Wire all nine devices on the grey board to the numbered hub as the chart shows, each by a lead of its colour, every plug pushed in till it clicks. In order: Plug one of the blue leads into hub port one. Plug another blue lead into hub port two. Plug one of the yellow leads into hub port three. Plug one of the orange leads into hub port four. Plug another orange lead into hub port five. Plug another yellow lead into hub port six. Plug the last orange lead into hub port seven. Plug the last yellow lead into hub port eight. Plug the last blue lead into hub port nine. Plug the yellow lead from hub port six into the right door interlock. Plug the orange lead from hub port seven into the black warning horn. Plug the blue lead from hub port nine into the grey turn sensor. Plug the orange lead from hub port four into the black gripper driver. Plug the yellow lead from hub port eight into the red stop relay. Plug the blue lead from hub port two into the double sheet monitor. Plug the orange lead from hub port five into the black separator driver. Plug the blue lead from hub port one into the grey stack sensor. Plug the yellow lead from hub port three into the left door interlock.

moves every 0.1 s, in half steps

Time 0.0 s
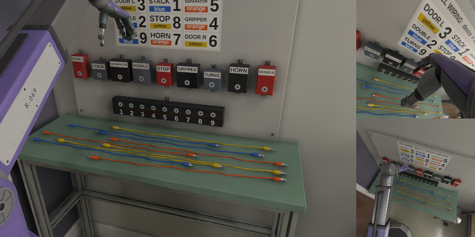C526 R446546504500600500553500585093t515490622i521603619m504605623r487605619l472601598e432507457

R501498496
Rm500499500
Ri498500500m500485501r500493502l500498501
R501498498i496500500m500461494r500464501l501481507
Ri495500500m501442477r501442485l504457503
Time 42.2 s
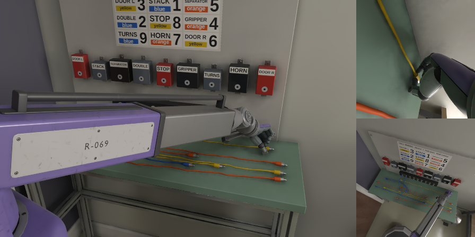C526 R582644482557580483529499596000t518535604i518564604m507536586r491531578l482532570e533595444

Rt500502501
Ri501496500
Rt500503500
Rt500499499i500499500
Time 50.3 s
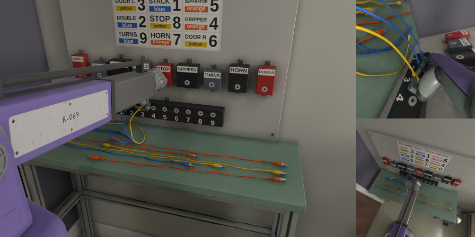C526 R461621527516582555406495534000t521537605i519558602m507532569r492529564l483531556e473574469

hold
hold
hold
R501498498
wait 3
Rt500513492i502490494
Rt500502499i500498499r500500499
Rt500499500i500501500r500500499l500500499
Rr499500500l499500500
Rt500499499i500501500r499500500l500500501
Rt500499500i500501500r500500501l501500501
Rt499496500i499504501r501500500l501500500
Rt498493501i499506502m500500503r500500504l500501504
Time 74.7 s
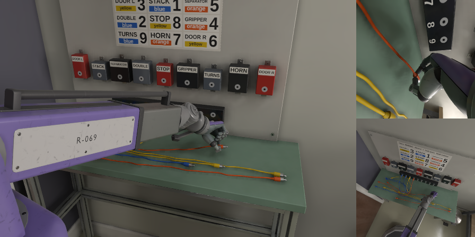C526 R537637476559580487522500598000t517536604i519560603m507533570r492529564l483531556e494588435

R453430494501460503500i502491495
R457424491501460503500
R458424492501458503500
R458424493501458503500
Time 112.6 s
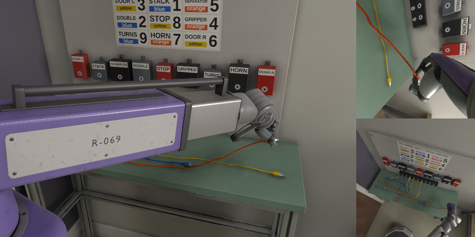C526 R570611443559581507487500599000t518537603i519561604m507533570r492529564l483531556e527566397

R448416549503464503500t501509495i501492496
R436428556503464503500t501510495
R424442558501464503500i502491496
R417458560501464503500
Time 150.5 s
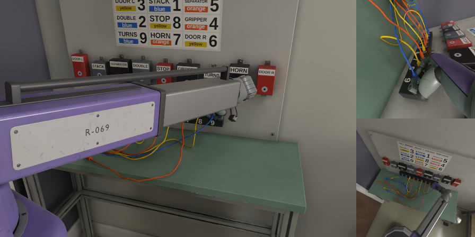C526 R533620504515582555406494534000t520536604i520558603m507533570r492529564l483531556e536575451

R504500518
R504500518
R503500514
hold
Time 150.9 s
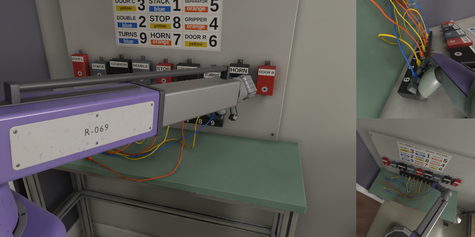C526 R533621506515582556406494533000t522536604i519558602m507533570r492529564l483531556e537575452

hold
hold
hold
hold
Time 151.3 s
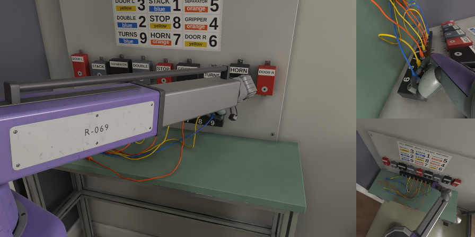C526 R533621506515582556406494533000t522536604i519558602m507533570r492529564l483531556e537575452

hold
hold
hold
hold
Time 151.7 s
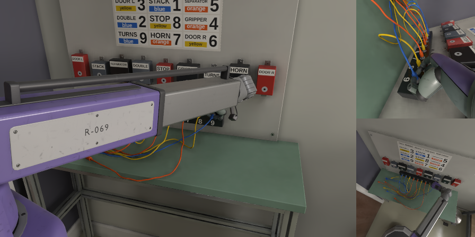C526 R533621506515582556406494533000t522536604i519558602m507533570r492529564l483531556e537575452

hold
hold
hold
hold
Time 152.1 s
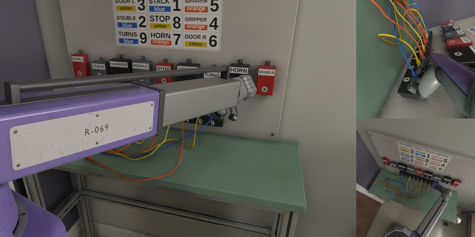C526 R533621506515582556406494533000t522536604i519558602m507533570r492529564l483531556e537575453

hold
R500500500500500500500
hold
hold
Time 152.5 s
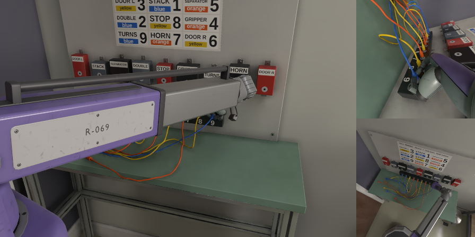C526 R533621505515582556406494533000t521536605i519558602m507533570r492529564l483531556e537575452

hold
R501498498
hold
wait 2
R501498498
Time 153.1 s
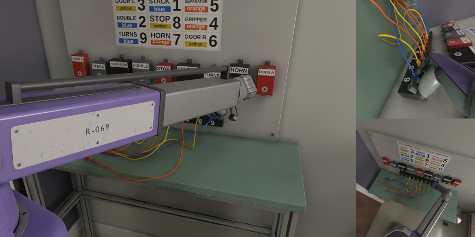C526 R533621505515582556406494533000t521537605i519558603m507533570r492529564l483531556e537575452

hold
hold
hold
hold
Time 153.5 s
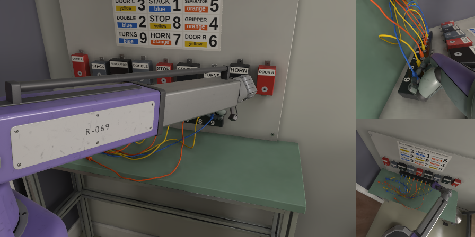C526 R533621505515582556406494533000t521537605i519558603m507533570r492529564l483531556e537575452

Rt500511493i502491495r500500499
Rt501500500i500500499r500501500
Rt500499500i500501500r499500500
Rr500500499
Rt500499499i500501500r500500499
Rt500498500
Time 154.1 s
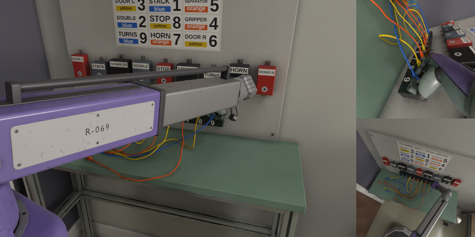C526 R533620505515582556406494533000t521535605i519560603m507533570r493529564l483531556e537575452

Rt499494500i499504501m500500501r500500501l500500501
Rt498494501i498506502m500502505r499500503l500500502
Rt498496500i499506502m500501510r499499506l499500507
Rt498499499i500502501m499502512r499501509l499501510
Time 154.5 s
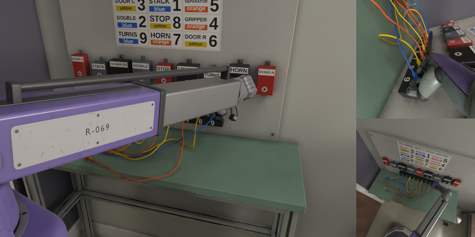C526 R533621505515582556406494533006t519529605i518566605m507534575r492529567l483531559e537575452

R498490493l500500506
R494478487t499501499i500499500m500502504r500502506l500501503
R489464471m500501503l500501502
R485452448m500501503r500501503l500501506
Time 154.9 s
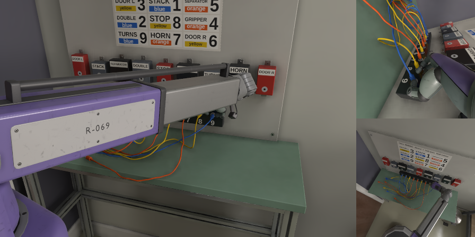C526 R532617503515582556406495533006t518530604i518566605m506535583r492531576l482532566e536571449

R481450436l500501505
R482456438m500501502
R486472455
R494486476
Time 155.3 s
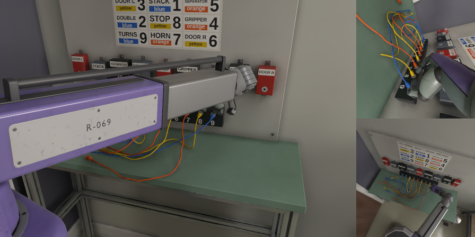C526 R528609491515582556406495534006t518530604i518566605m506536586r492531578l482532570e531564438

hold
hold
B500499500
B499491500
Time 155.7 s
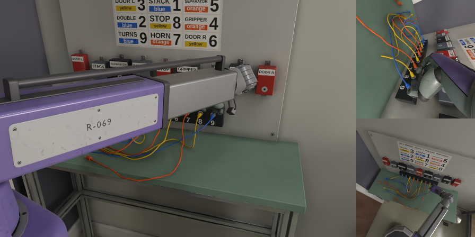C526 R528608490515582556406494533006t518530604i518566605m506536586r492531578l482532570e531564437

B496479500
B495473500
B496477500
hold
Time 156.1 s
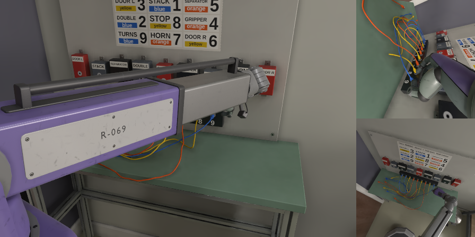C526 R536608483515582556406494533006t518530604i518566605m506536586r492531578l482532570e539564431

hold
hold
hold
hold
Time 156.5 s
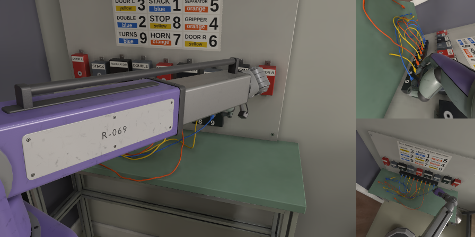C526 R536608484515582556406494533006t518530604i518566605m506536586r492531578l482532570e539564431

hold
hold
R465498502496508505500
R430498507492518512500
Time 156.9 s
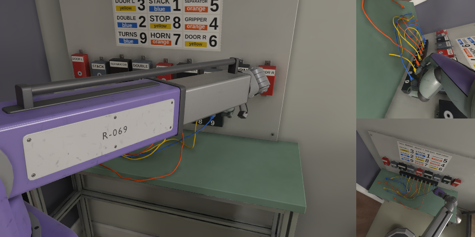C526 R534608484515583555407494535006t518530604i518566605m506536586r492531578l482532570e537564431

R400498511489524517500
R392498512489528519500
R388498511487528519500
R388498511487528519500
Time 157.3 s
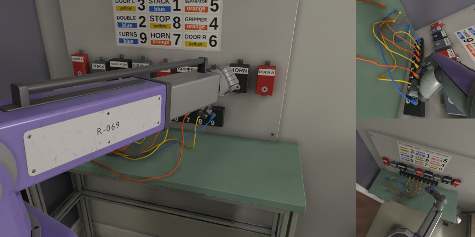C526 R512609486513589544416486553006t518530604i518566605m506536586r492531578l482532570e517563432

R385498512487528519500
R386498510489528519500
R388498511489528519500
R390498512489528519500
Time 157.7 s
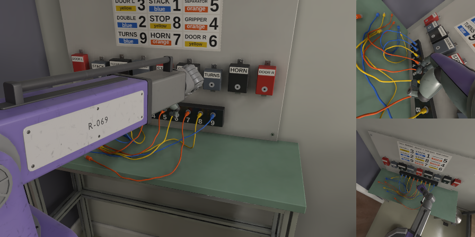C526 R488609489509594533432482571006t518530604i518566605m506536586r492531578l482532570e494563433

R388498511488528521500
R386498510488528521500
R388498511487528519500
R390498510487528519500
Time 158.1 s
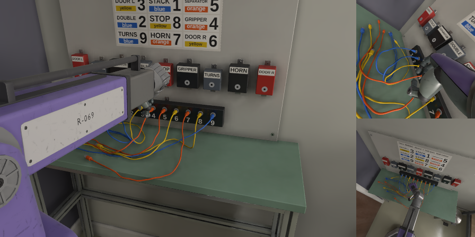C526 R465609492502597523450481585006t518530604i518566605m506536586r492531578l482532570e473562434

R390496510489528519500
R388496509488528521500
R388498509488528521500
R390498510489528519500
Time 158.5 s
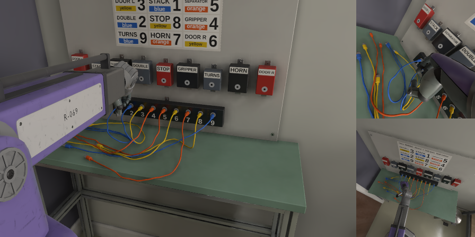C526 R441609494492599515471484594006t518530604i518566605m506536586r492531578l482532570e453561437

R389498507487528519500
R389498507486528521500
R389504507488530521500
R391510508489530519500
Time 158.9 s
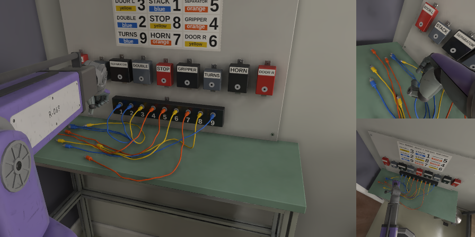C526 R418610496481598508493490599006t518530604i518566605m506536586r492531578l482532570e434561439

R394524507487528519500
R400540507487528519500
R415562506488528521500
R430576505489526519500
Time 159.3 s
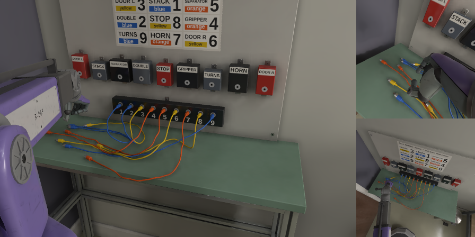C526 R397618497469595505514500599006t518530604i518566605m506536586r492531578l482532570e416568442

R455580501491520514500
R475574499495514509500
R490556499
R496540499499502502500
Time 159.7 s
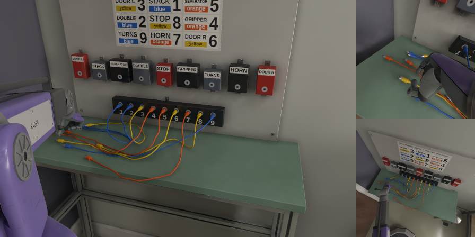C526 R389634498462593504525506597006t518530604i518566605m506536586r492531578l482532570e410581444

R501520498
hold
hold
hold
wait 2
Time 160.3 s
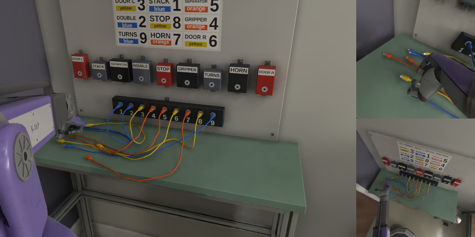C526 R389637498462593504525506597006t518530604i518566605m506536586r492531578l482532570e410583444

R489508502
R477520505
R475530506
R482534504
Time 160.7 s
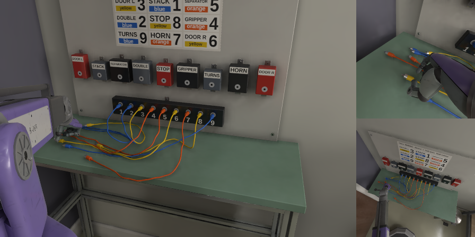C526 R386640499462593504525506597006t518530604i518566605m506536586r492531578l482532570e406586446

R489532500
R494524500
R498514499
hold
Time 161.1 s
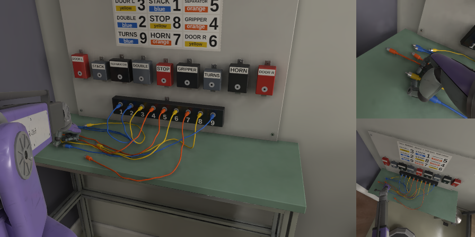C526 R384645500462593504525506597006t518530604i518565604m506536586r492531578l482532570e405591446

hold
Ri499502502
Ri499502503
Rt500503500i500499501
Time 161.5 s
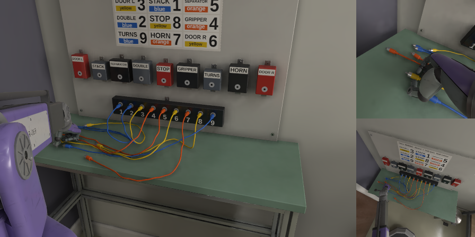C526 R384645500462593504525505597005t518530604i518565604m506536586r492531578l482532570e405591446

Rt499505500i500497501
hold
Rt500503500i500497501
Rt500502500i500497501
